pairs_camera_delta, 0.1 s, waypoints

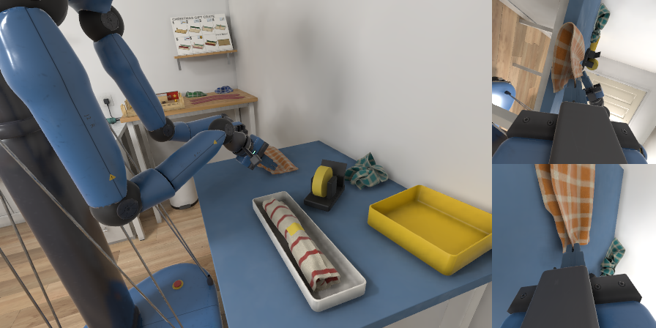R 86 4 828, 69 43 58, 54 -84 -3, 2. L 14 -80 1025, 55 53 -65, 11 -81 -57, 2. Base. Camera 397, -10 -90 -42

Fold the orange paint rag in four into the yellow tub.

R: position x=-3 y=+8 z=+2 rotation rx=+0.7 ry=+0.2 rz=-1.7 grip=-2 | L: position x=-5 y=+9 z=+2 rotation rx=+1.5 ry=+1.3 rz=-2.7 grip=-2 | base forward=+0 left=+1 turn_left=+0.0
